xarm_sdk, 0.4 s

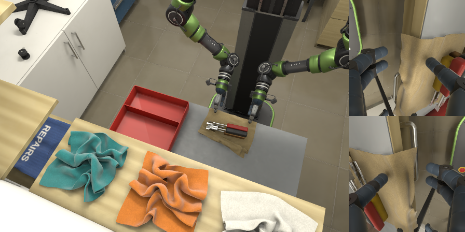R 259 -108 4, 52 4 -85, -85 2 -52, 59, tips 0 -39 145, 12 37 146, -12 37 147. L 260 67 2, 53 -3 -85, 85 2 53, 59, tips 0 38 145, 12 -37 147, -12 -37 146. Base. Camera 951 33 1183, -42 -24 -88, -38 92 -8
right.set_servo_cartesian([259.4, -108.5, 3.5, -148.6, 2.3, -89.7])
right.set_gripper_position(397)
right.move_thumb(0.0, -38.7, 145.3)
right.move_index(11.5, 37.2, 146.5)
right.move_middle(-11.5, 37.3, 146.6)
left.set_servo_cartesian([259.6, 66.7, 2.4, 148.0, 2.1, 90.1])
left.set_gripper_position(394)
left.move_thumb(0.0, 38.4, 145.2)
left.move_index(11.5, -37.2, 147.0)
left.move_middle(-11.5, -37.2, 146.2)
base.move(0.0, 0.0, 0.0)

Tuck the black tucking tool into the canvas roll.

right.set_servo_cartesian([267.3, -109.5, -5.2, -142.4, 2.3, -90.0])
right.set_gripper_position(399)
right.move_thumb(0.0, -39.0, 145.4)
right.move_index(11.5, 37.5, 146.5)
right.move_middle(-11.5, 37.9, 146.7)
left.set_servo_cartesian([267.6, 66.7, -6.0, 141.7, 2.0, 89.9])
left.set_gripper_position(395)
left.move_thumb(0.0, 38.7, 145.2)
left.move_index(11.5, -37.1, 147.0)
left.move_middle(-11.5, -37.2, 146.1)
